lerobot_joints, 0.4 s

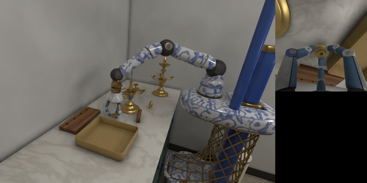R joints -19 67 21 62 -21 53 -48, 589 306 48, 1 5 -100, 3 100 5, 38, tips 0 -27 146, 23 15 146, -23 14 146. Torso joints 575. Base. Camera 203 1038 555, 30 -87 -39, -93 -35 7
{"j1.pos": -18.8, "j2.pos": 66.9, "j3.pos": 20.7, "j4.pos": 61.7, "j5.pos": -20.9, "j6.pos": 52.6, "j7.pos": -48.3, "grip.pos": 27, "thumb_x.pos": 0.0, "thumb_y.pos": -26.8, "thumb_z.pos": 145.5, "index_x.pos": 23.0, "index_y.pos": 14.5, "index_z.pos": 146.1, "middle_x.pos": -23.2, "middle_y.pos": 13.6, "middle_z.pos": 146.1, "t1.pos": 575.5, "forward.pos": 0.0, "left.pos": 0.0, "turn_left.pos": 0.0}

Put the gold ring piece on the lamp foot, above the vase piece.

{"j1.pos": -18.7, "j2.pos": 59.3, "j3.pos": 18.0, "j4.pos": 58.7, "j5.pos": -17.9, "j6.pos": 58.1, "j7.pos": -37.6, "grip.pos": 16, "thumb_x.pos": 0.0, "thumb_y.pos": -2.4, "thumb_z.pos": 133.0, "index_x.pos": -8.6, "index_y.pos": -4.8, "index_z.pos": 125.3, "middle_x.pos": 7.7, "middle_y.pos": -4.5, "middle_z.pos": 126.2, "t1.pos": 575.6, "forward.pos": 0.0, "left.pos": -0.1, "turn_left.pos": 0.0}
